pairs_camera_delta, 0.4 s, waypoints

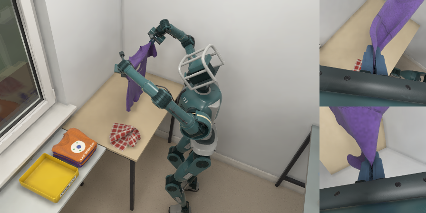R -67 -434 2031, -49 41 77, -75 -64 -13, 3. L -217 -214 1793, -11 2 99, 99 7 11, 3. Base. Camera 1649, 7 -71 -70

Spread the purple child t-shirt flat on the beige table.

R: position x=+5 y=+0 z=-3 rotation rx=+0.2 ry=-0.2 rz=+0.2 grip=+3 | L: position x=+5 y=+0 z=-4 rotation rx=+0.2 ry=-0.2 rz=+0.2 grip=+2 | base forward=-88 left=+29 turn_left=+0.2
